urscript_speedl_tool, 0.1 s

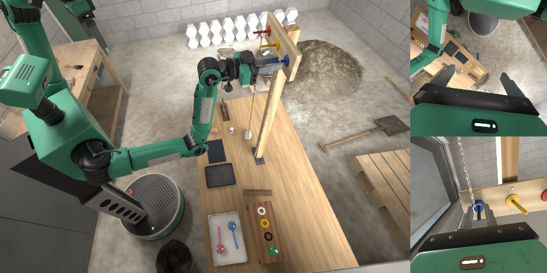R 178 382 512, 99 4 12, -12 1 99, 27. L -413 308 639, 0 100 0, -66 0 75, 110. Camera 1939, -9 83 55, 99 11 0

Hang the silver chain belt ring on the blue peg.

speedl(in_tool([0.004, 0.001, 0.004, 0.00, 0.00, 0.00]), a=5) # right
rq_move(255) # right
speedl(in_tool([0.000, 0.000, 0.000, 0.00, 0.00, 0.00]), a=5) # left
rq_move(0) # left
